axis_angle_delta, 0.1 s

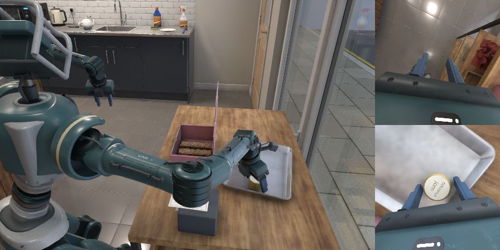R 456 -558 22, 32 -16 -94, -45 -89 0, 74. L 398 179 149, 26 23 -94, 63 -77 -1, 44. Base. Camera -291 -811 662, 70 53 -48, 60 -80 0

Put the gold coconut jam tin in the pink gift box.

right position: 0.0 0.0 0.0; gripper: 5.0
left rotation: -0.76 -0.35 -0.55 0.1
base: 0.0 0.0 0.0
